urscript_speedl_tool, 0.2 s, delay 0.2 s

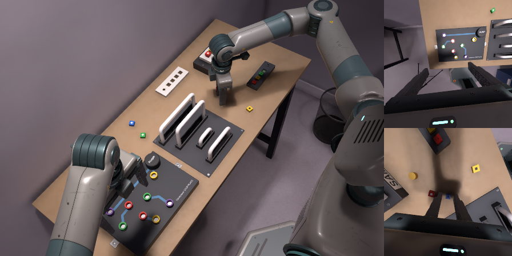R 54 1045 812, 0 100 0, 17 0 -98, 37. L -206 800 300, 0 100 0, 52 0 85, 128. Base. Camera 1065, -5 84 54, 100 6 0

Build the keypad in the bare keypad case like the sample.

speedl(in_tool([0.000, 0.003, 0.000, 0.00, 0.00, 0.00]), a=5) # right
rq_move(255) # right
speedl(in_tool([0.000, 0.000, 0.000, 0.00, 0.00, 0.00]), a=5) # left
rq_move(0) # left
set_base([0.000, 0.000, 0.00])
